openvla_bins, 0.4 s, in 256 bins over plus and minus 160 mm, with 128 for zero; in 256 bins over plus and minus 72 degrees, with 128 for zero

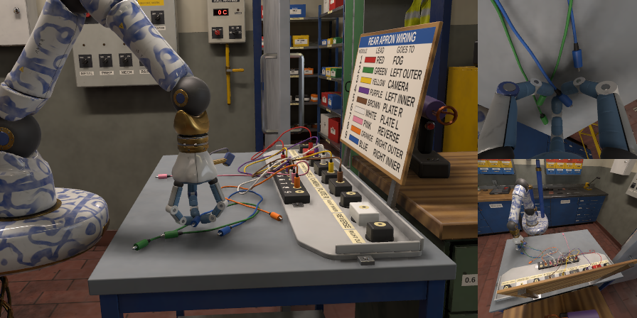R -85 127 900, 2 97 23, 22 22 -95, 15, tips 0 -15 131, 14 7 132, -14 7 132. Base. Camera 1203, -3 -97 -22

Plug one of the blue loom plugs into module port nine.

128 149 134 128 128 128 1 128 128 128 128 128 128 128 128 128 128 128 128
